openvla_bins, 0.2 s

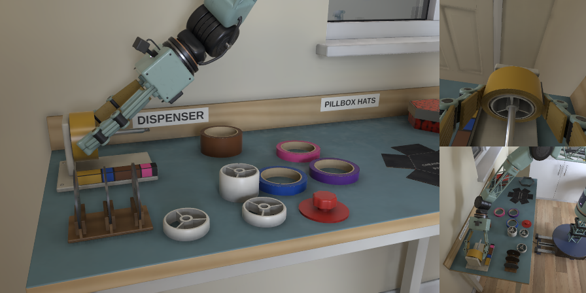R -271 -26 861, -76 65 -3, -31 -32 90, 102. Camera 350, 0 -94 -34

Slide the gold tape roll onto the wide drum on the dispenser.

128 129 128 128 128 128 168
